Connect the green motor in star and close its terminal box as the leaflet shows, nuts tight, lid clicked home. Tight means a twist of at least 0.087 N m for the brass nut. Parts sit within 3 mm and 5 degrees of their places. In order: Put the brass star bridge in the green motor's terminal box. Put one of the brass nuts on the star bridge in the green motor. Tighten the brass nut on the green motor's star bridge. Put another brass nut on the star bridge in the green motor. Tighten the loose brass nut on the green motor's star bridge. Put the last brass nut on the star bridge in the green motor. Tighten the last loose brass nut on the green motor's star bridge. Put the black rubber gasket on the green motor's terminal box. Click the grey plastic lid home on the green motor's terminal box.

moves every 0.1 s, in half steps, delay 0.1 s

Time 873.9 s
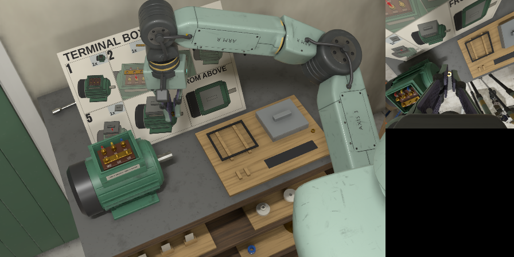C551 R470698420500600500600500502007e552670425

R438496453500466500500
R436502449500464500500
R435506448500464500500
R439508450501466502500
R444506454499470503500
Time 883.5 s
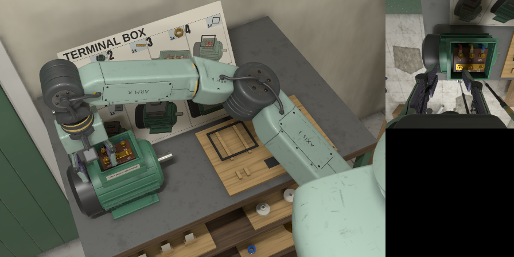C551 R434702390501600500592499539055e517672410

R529500517
R502502511
R473504499
R456502489
R467498484
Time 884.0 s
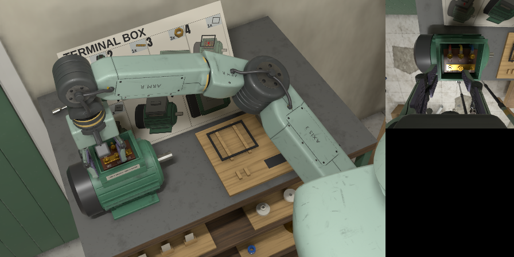C551 R436703391501600500592499540056e516673410

R496498491
R527498501
R541498513e543490527
R529500517
R505502511
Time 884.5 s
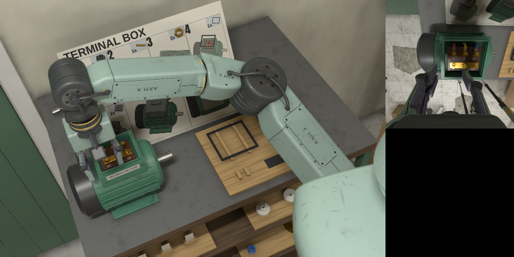C551 R439702392500600501592500539055e522671413

R473504499
R456502489
R467498484
R495498489
R526498502
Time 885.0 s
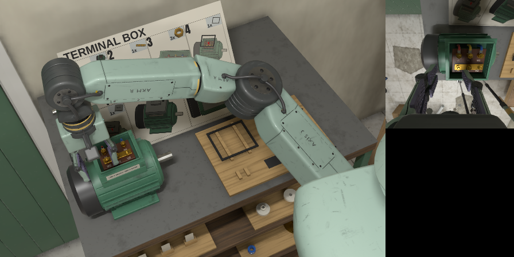C551 R433703390501600500592499539055e516672409

R541498513
R529500517
R502502511
R473504499
R456502489
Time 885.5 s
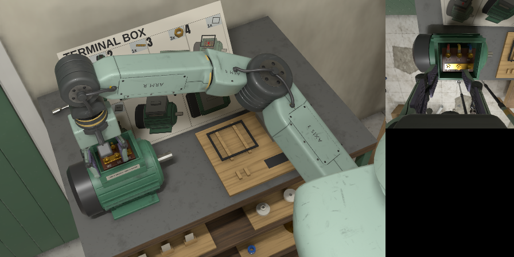C551 R437703392501600500592499539057e519672412

R467498484
R495498489
R526500502
R541498513
R529500517
